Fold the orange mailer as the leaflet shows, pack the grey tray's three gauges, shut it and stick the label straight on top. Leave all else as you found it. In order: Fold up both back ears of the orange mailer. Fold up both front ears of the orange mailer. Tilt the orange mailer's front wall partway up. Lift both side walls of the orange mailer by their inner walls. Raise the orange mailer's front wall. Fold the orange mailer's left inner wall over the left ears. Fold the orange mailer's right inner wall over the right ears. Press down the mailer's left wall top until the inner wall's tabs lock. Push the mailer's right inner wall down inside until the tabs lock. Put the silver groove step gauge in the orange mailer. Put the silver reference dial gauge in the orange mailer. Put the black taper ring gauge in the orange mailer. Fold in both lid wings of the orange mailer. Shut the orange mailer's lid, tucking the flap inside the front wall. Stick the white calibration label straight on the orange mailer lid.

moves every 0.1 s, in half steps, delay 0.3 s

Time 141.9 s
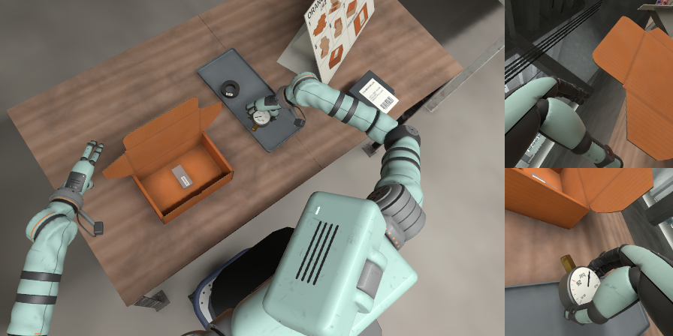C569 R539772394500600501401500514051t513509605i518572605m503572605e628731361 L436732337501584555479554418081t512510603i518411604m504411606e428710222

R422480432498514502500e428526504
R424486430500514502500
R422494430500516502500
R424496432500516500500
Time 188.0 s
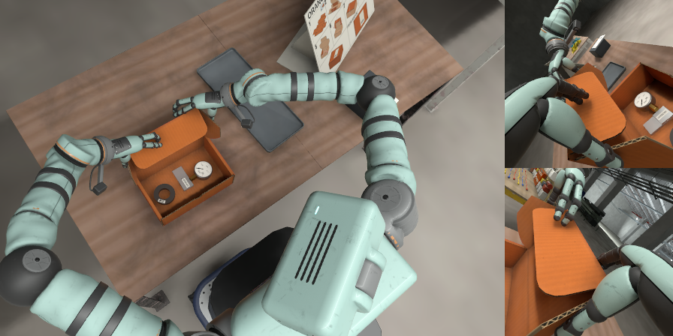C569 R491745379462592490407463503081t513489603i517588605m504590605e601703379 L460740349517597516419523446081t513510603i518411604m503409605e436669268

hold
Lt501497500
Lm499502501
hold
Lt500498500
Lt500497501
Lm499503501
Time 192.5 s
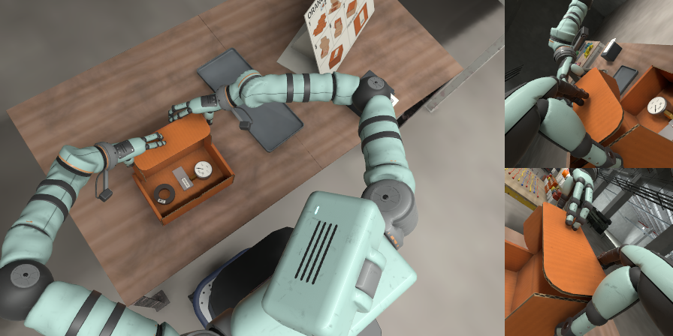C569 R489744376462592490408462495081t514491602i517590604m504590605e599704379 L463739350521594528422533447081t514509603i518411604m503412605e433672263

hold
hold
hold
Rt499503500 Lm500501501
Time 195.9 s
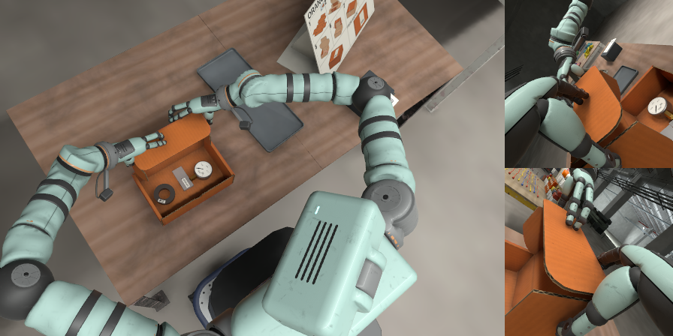C569 R489744376462592490408462495081t513492602i518590604m504590605e599704379 L464739350521594528422533447081t513508602i518411604m503411605e433672263

Ri500503498
Ri501503498
Ri501503498
Ri501504498
hold
Lm501503501
Rt500502501
hold
Lm500503501
Rt501503501i500503498
hold
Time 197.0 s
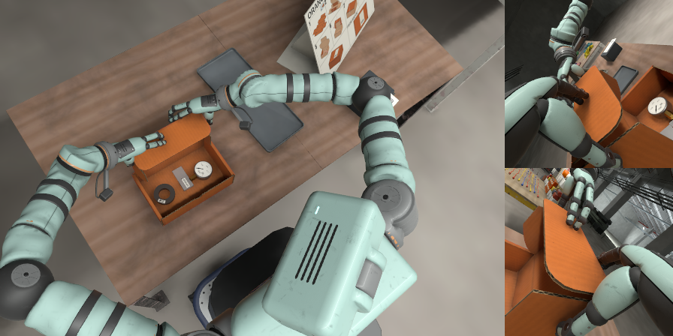C569 R489744376462592490408462495081t513491602i518591603m504590605e599704379 L463739350521594528422533447081t513508603i518411604m504411605e433672263

hold
Rt501502500
Ri501503498 Lm500502501
Ri501502498
Ri501502498 Lt499497500
Ri500502498
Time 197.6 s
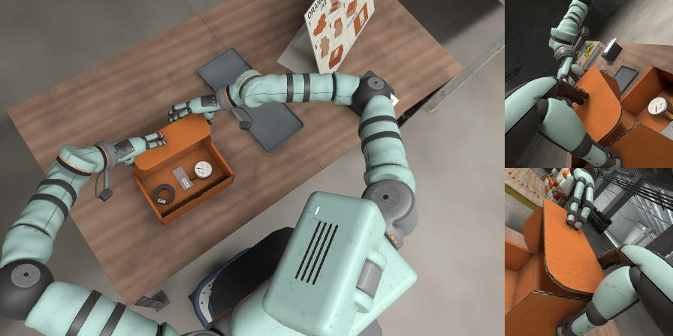C569 R489744376463592490408462494081t513492602i518591604m504590605e599704379 L463739350521594528422533447081t513508603i518411604m504410606e433672263

Ri500503498
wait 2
Ri501503498
Ri501503498 Lm500503500
Ri501503498
Ri501503498
hold
Ri500503498
Ri500503498
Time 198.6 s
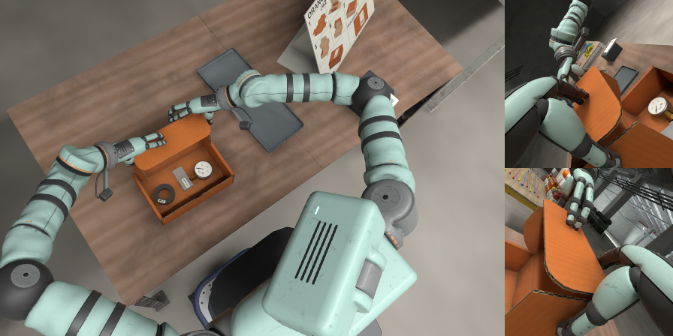C569 R489744376462592490408462494081t513492602i518591604m504590605e599704379 L463739350521594528422533447081t513508603i518411604m504410605e433672263

Ri500503498 Lm499502500
Ri501503498
Ri501503498
Ri501503498 Lt499498500
Ri500503498 L502498500m500503501
Ri500503498
Ri500503498
Ri501503498
Ri501503498
Ri501503498
Ri501503498
hold
Lm500502501
Rt501502500
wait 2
Ri500503498
Ri500503498
Ri500503498
Ri501503498
Ri501503498
Ri501503498
Ri501503498
Ri501503498
Ri501503498
hold
Rt502502501i500503498
Ri500503498
Ri500503498
Rt501503501
Ri501503498
Ri501503498
Ri501503498
Rt501502500i501503498
Ri501503498
Lt500498501
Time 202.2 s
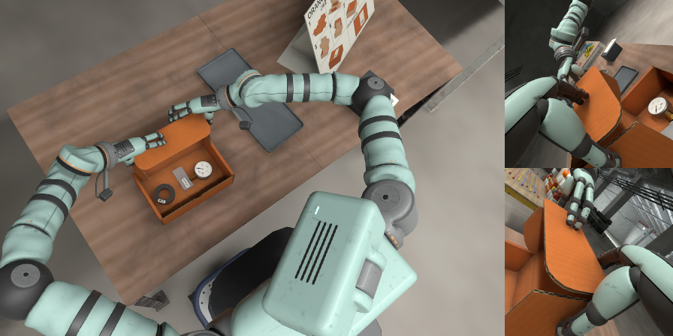C569 R489744376463592490408462494081t513492602i518591604m504590605e599704379 L463739350521594528422533448081t513507602i518411604m503410605e433672263

hold
hold
hold
Ri500503498
Ri500503498
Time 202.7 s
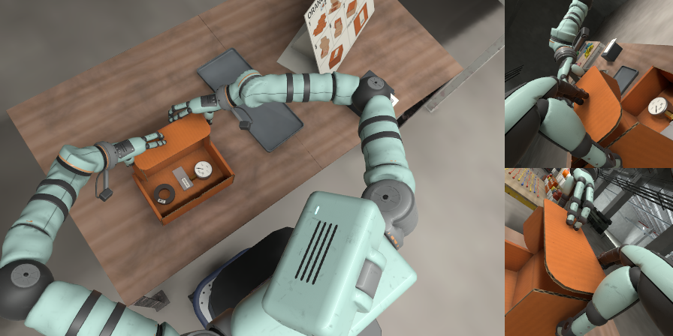C569 R489744376463592490408462494081t513492602i518591603m504590605e599704379 L463739350521594528422533448081t513509603i518411604m503411605e433672263

Ri500503498
Lm500501500
Ri501503498
Ri501502498
Ri501502498
Ri501502498
Ri500503498
hold
hold
Ri501503498
Ri501503498 Lt499498500
Ri501503498
Ri501503498
Ri501503498 Lt499498500
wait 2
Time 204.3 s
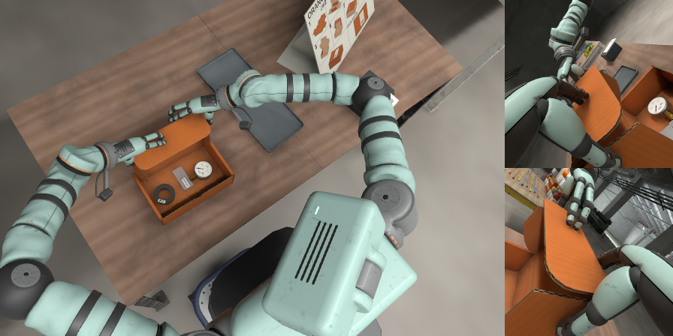C569 R489744376462592490408462494081t513492602i518591604m504590605e599704379 L463739350521594528422533447081t513508603i518411604m503410605e433672263

Ri500503498
Ri500503498
Ri500503498
hold
Ri501503498
Ri501503498
Ri501503498
R503498494500498502500 L505500495500500502500
R513500480505488509500 L517506479505506505500
R523504464508480517500 L529514464508512511500
R529506460511480519500 L534518457508514513500
R527510460510480517500 L532522457506516515500m501503501
R523516462512482510500 L529528460504516518500
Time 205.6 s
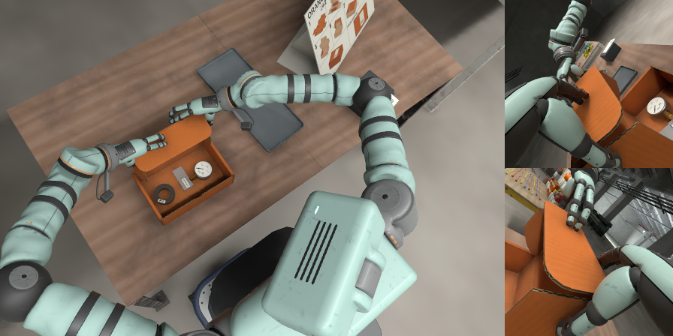C569 R490745374460591490409459490081t514492602i518591604m504590605e601706379 L465740348520594529420533449081t513508603i518411604m503410605e432672262

R522522467513484506500 L527534464503514518500
R520524467515486504500 L527536464503512518500
R519524465514486502500 L528538466503512520500m500505502
R518526467514490500500i500502498 L524542470505506523500m499505502
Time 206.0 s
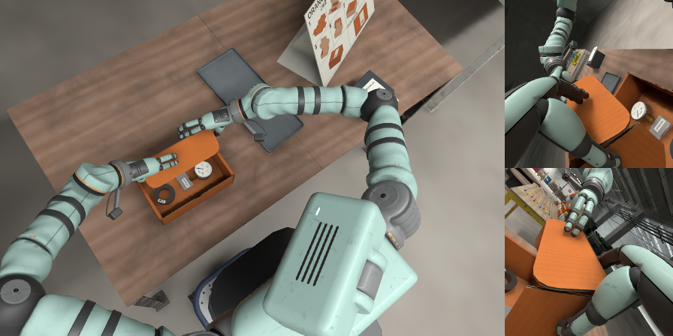C569 R495747366452587491417451474081t514492602i518591603m504590605e607713376 L471744339513594533412526460081t513508603i518411604m504409605e431671257

R516530471516494500500i500502498 L521546475510500527500
R516532473516498500500i500501499 L519550477512498529500m498507502
R513528478514498498500e504502497 L518546481512496527500m497507501
R508514487510500499500i501501499 L510526488506496517500m497507501
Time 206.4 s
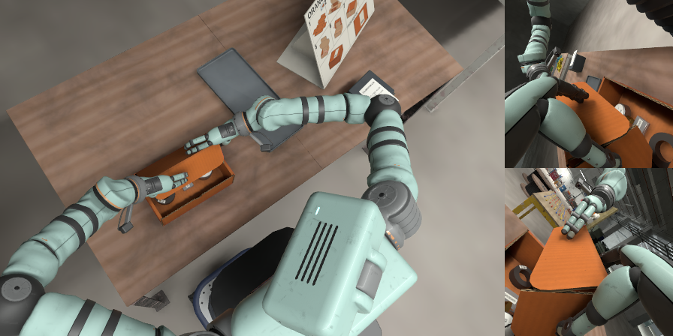C569 R499753360451587497420454461081t513492602i518591603m504590605e611716374 L476752332502593536406514468081t513508603i518411604m506408605e431670258

R503504494504500499500i501501499
Ri501501499 L500500498500500502500m497506501
Ri501500499
Lm497507501
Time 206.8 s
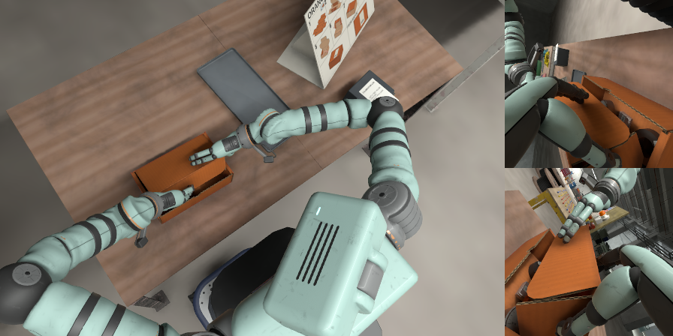C569 R502758356451587505421458456081t514492602i517590604m504590605e612717373 L479761329486589543406501467081t513508603i518411604m505409605e433669262

hold
Ri502500499
Ri502501499 Lt500498500
Ri502501499 Lm498506500
Ri502501499
Ri502501499
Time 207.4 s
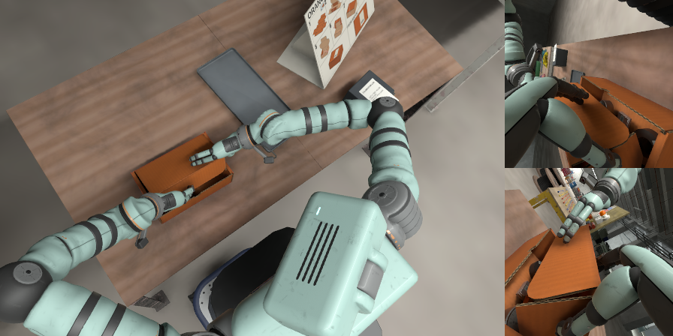C569 R502759356451587505421458456081t513492602i518590604m504590605e612717373 L479761328486589543405501467081t513507602i518411604m503411605e433669263

Ri502502498
hold
Rt500502500 Lm498505501
R499498496i502502498
hold
Ri502502498
Ri502502498
Ri502503498
Ri502503498 Lm498504502
Ri502503498
hold
L498500502
hold
Ri502503498 Lm498503500
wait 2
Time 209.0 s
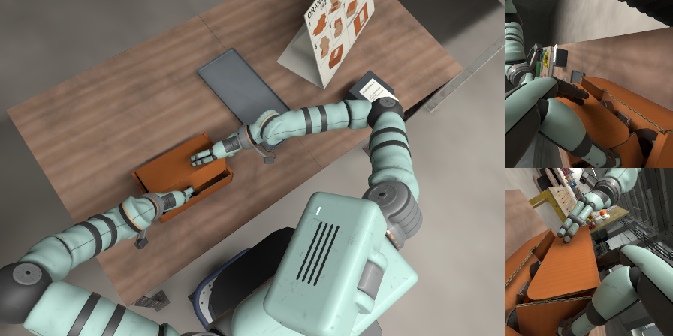C569 R502759356451587505421458456081t513492602i518591604m504590605e612717373 L479761328486589543405501468081t513507602i518411604m504411606e433669262

hold
Lm497502500
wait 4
Ri503503498
Ri503503498
Ri502502498
Ri502502498
Ri502502498 Lm497502501
Rt501501500i502502498
Ri502502498 Lm497501501
hold
hold
R499500496 L500500502500498502500
R503510494504502499500i501502498 L502512500507498505500
R507520489510504501500i501502498 L504526497515498506500
R506526487512504500500 L505532493517500506500
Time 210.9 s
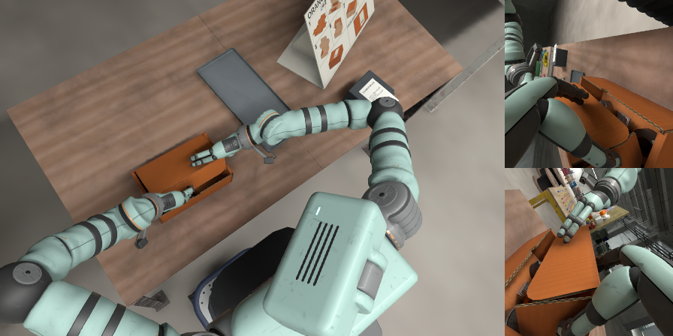C569 R502759356451587505421458456081t513492602i518591603m504590605e612717373 L479761328486589543405501468081t513507602i518411604m503411606e433669262

R505526489510502501500t501502501 L503528492517502506500m498501500
R503516494506502501500 L501516494
Ri502501499
Ri501501499 Lt498499500
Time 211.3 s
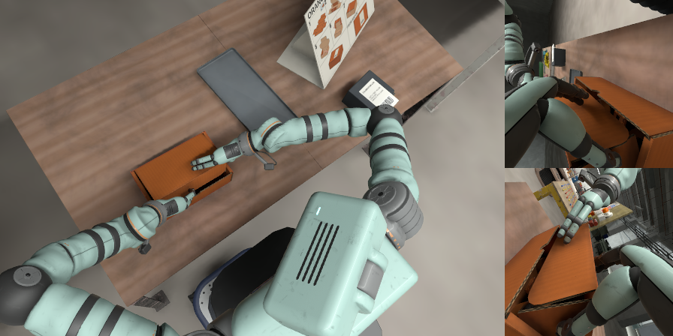C569 R503763354451586512420461455081t513492602i518592603m504590605e614723371 L480767328483584552405500468081t514507602i518411604m503411606e431676262

Ri501500499
Ri501500499
Rt501501500i501500499
Ri501500499 Lm500502500
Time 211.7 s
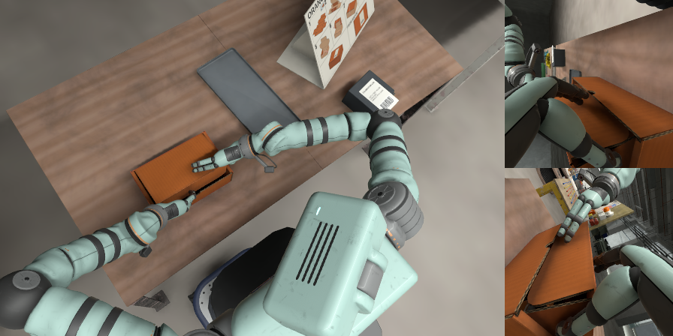C569 R503765354451586513420461455081t513492602i518592603m504590605e615725369 L480769327482582554405500469081t514507602i518411604m503410605e430679260

Ri501500499
Ri501499499
hold
hold
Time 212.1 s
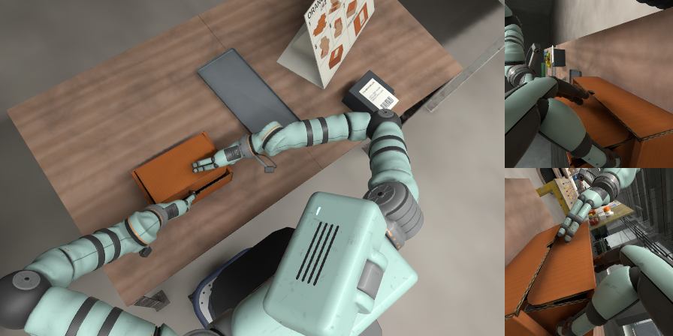C569 R503765354451586513420461455081t513492602i518592603m504590605e615725369 L480769327482582554405500468081t513507602i518411604m503410605e430679260

hold
hold
Ri501499499
hold
hold
Lm499503500
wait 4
Ri500499499
Lm499503501
Lt498498500
hold
Ri501500499
hold
hold
Ri502500499
Ri502500499
Ri502500499
Ri502500499
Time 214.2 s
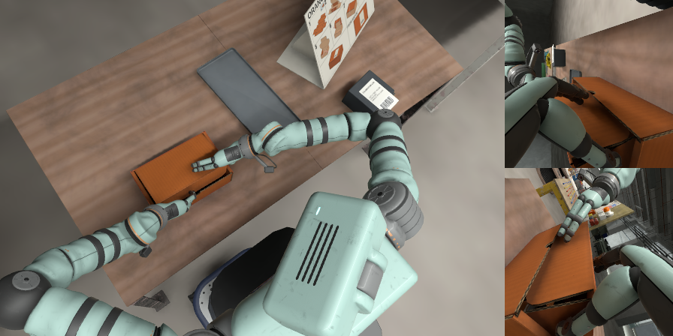C569 R503765354451586513420461455081t514492602i518591604m504590605e615725369 L480769327482582554405500469081t513507602i518411604m504410605e430679260

Ri502501499
Ri502501499
hold
Lt497499501
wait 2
Ri501501499
Lt499497500
hold
Ri502501499
Ri502501499 Lt499498500
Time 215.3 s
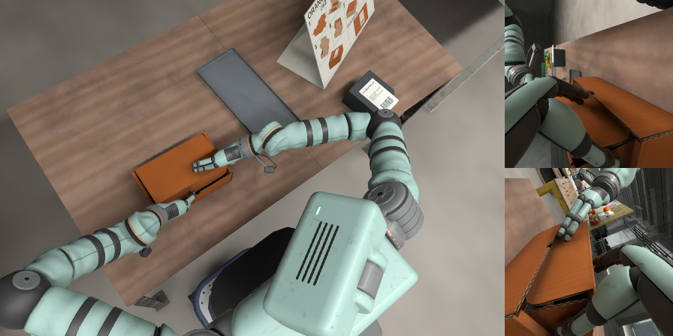C569 R503765354451586513420461455081t514492602i518591604m504590605e615725369 L480769327482582554405500468081t512508603i518411604m504410605e430679260

Ri502501499
Ri501501499
Ri501501499 Lt499499500
Lt500499500
hold
Ri502502498
Ri502502498
Ri502501498
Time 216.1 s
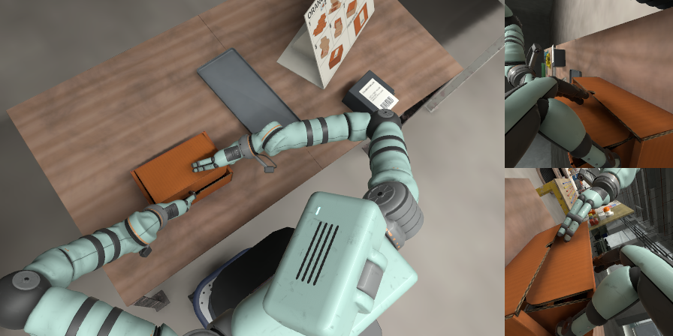C569 R503765354451586513420461455081t514492602i518591604m504590605e615725369 L480769327482582554405500469081t513507602i518411604m504410605e430679260

Ri501501499
hold
Lm498503501
Ri501498501
hold
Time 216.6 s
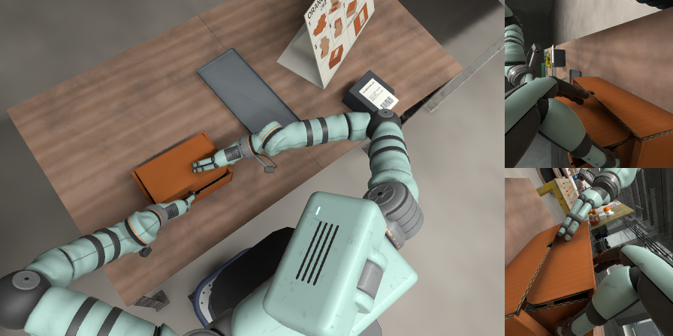C569 R503765354451586513420461455081t514492602i518593602m504590605e615725369 L480768327482582554405500469081t513507602i518411604m504410605e430679260

Ri501497502
Ri500497502
Ri500496502
Ri500496502 Lt500498500m499502500
Ri501496502
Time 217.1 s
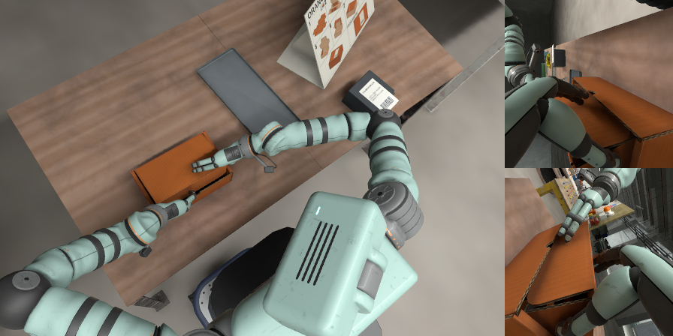C569 R503765354451586513420461455081t514492602i518592603m504590605e615725369 L480768327482582554405500469081t513507602i518411604m503411606e430679260

Ri501495502
hold
hold
Rt500502500
Ri501495501 Lt500499501
Ri501495502
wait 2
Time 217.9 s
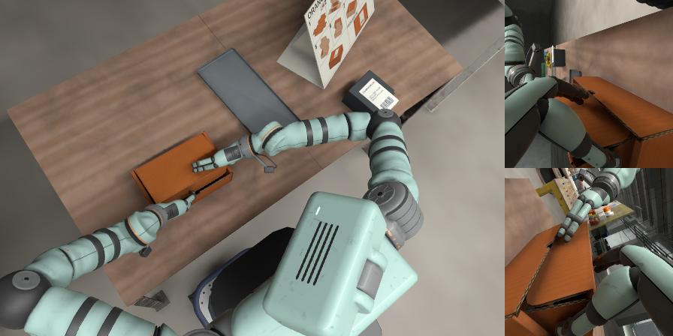C569 R503765354450586513420461455081t514492602i518590604m504590605e615725369 L480769327482582554405500469081t513507602i518411604m503410605e430679260

hold
hold
hold
Ri501495501
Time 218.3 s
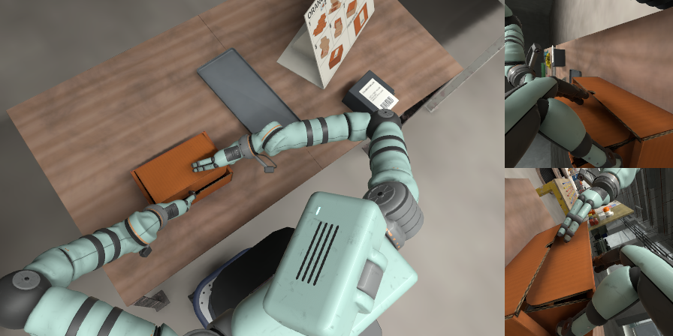C569 R503765354450586513420461455081t514492602i518589604m504590605e615725369 L480768327482582554405500469081t514508603i518411604m503411605e430679260

Ri501495501
Ri501495502
hold
hold
Lt499498500m499502500
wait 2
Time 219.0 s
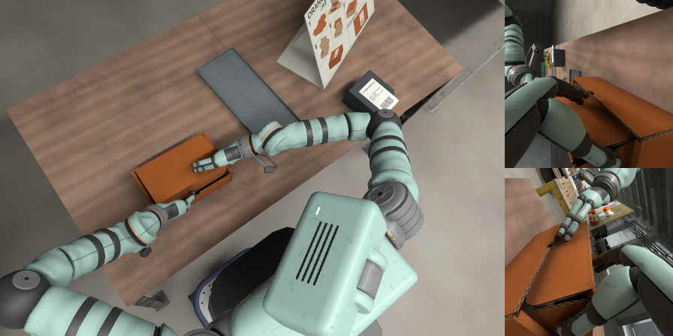C569 R503765354450586513420461455081t514492602i518589604m504590605e615725369 L480768327482582554405500469081t514508603i518411604m503411605e430679260

hold
Lt498498500
Lm498501500
hold
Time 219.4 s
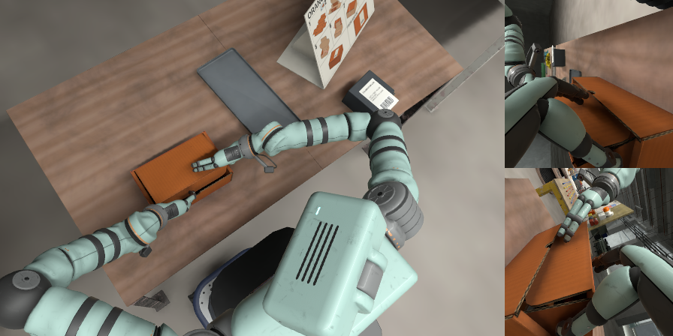C569 R503765354450586513420461455081t514492602i518589604m504590605e615725369 L480768327482582554405500469081t514508603i518411604m504411605e430679260

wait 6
Ri501496501
hold
hold
Ri502496501
Lm499501501
hold
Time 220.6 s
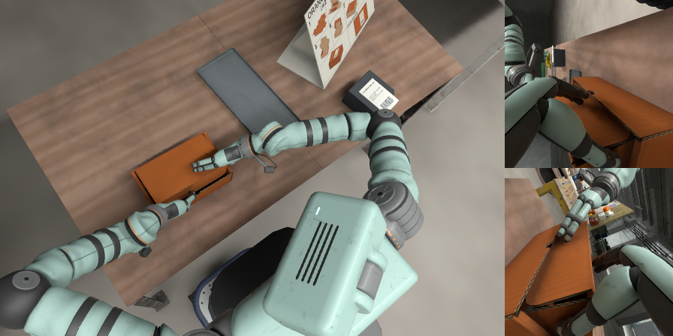C569 R503765354450586513420461455081t514492602i518589604m504590605e615725369 L480769327482582554405500469081t513507603i518411604m503410605e430679260

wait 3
Ri501496501
Rt499502500i501495501
Ri501494501
Ri501493502 Lm498501500
Ri501491502
Ri501490503
Ri501489503
R502500498i501488503
Ri501488503
hold
Rt500502501 Lm498501499
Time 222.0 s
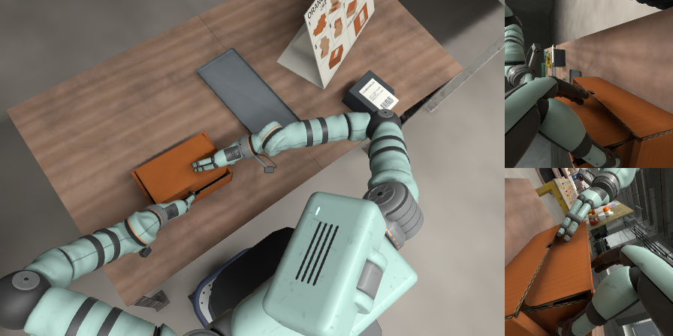C569 R503764354450586513420461455081t513492602i518586605m504590605e615726369 L480769327482582554405500469081t513507603i518411604m503410605e430679260

hold
hold
Ri501492501
Ri501493501 Lm498502501
hold
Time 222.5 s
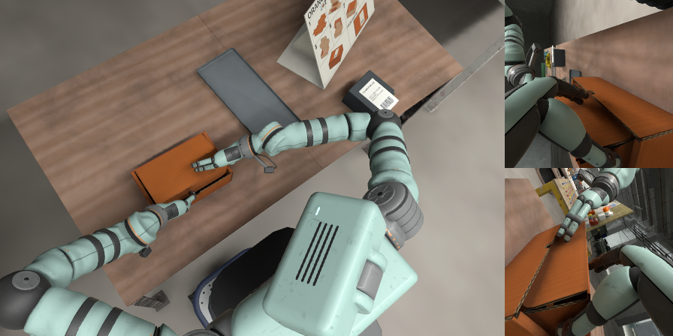C569 R503764354450586513420461455081t513491602i517582606m504590605e615726369 L480769327482582554405500469081t513507603i518411604m503410605e430679260

Rt500502500i501494501
hold
Lt498498500
Ri501495501
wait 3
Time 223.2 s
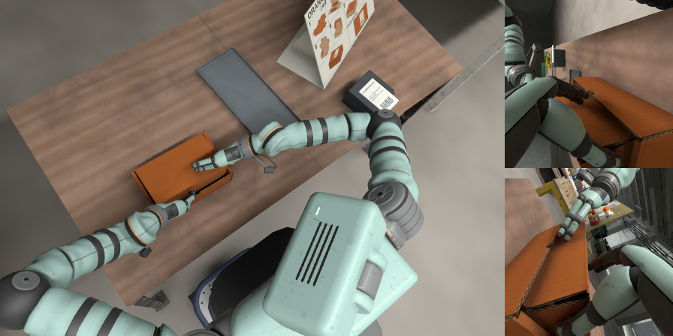C569 R503765354450586513420461455081t513492602i517581606m504590605e615726369 L480769327482582554405500469081t513507603i518411604m503410605e430679260

Rt501502500
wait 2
Lm499502501
Ri501495501
hold
Lm498502501
hold
Ri501496500
Lm498502500
hold
Ri501495501 Lt497499500
Ri501493502
hold
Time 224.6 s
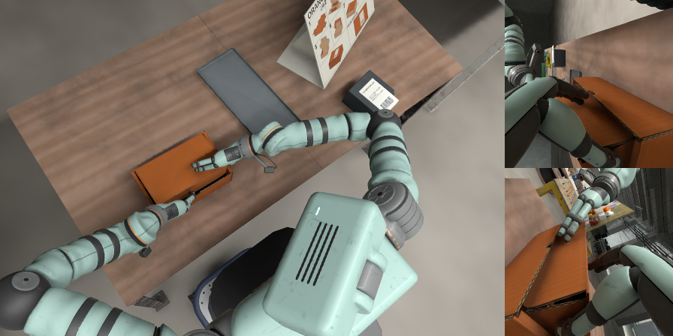C569 R503765354451586513420461455081t514492602i517582605m504590605e615726369 L480768327482582554405500469081t513507603i518411604m504410606e430679260

hold
Lt498498500m498501500
Ri501494501
hold
Ri501495501
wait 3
Ri502496500
hold
hold
Ri501495501
hold
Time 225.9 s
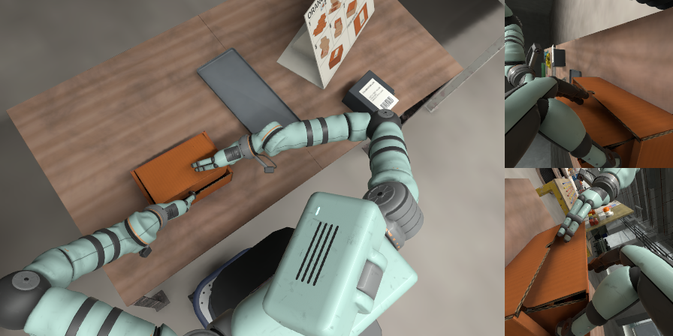C569 R503765354450586513420461455081t514492602i518582606m504590605e615725369 L480769327482582554405500469081t513507603i518411604m503410605e430679260

hold
Ri501493501
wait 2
Ri501492502
Lt499499500m498502500
hold
Ri501493501
Ri501494501
hold
Ri501495501
hold
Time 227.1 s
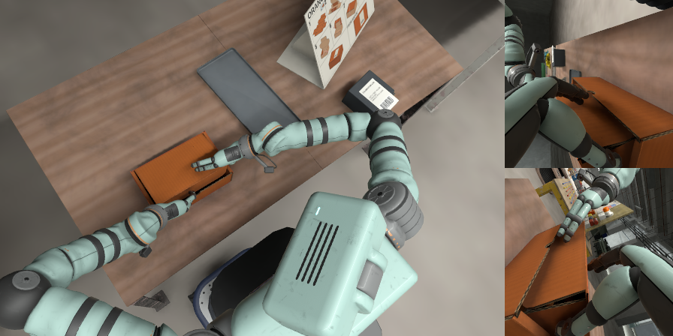C569 R503765354450586513420461455081t514492602i518581606m504590605e615726369 L480769327482582554405500469081t513508602i518411604m503410605e430679260

Lm498501500
Ri501496500
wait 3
Ri501495501
Ri501494501
Ri500493502
hold
hold
Ri501494501
Ri501495500 Lt498498500m498501501
Ri501496500
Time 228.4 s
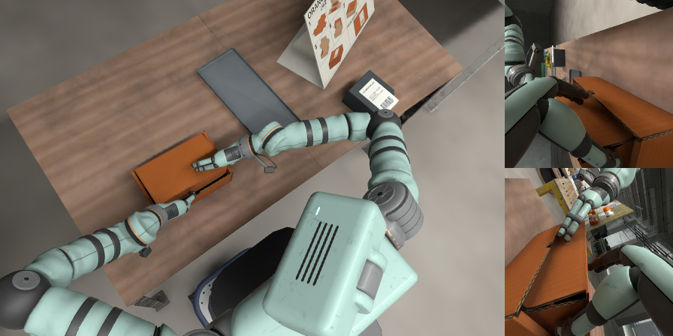C569 R503765354450586513420461455081t514492602i517581606m504590605e615726369 L480769327482582554405500469081t513508602i518411604m503410605e430679260

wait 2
Ri502495501
hold
R502500498501502494500t499508504i501493501m500495500 L499492492t499492503i500504501m499505500
R506504497503506481500t499507503i500491500m500489500 L493482467t499493503i500510501m500510500
R510506497506506473500i500490499m500487500 L482472456496498501500t500494502i500512501m500512500
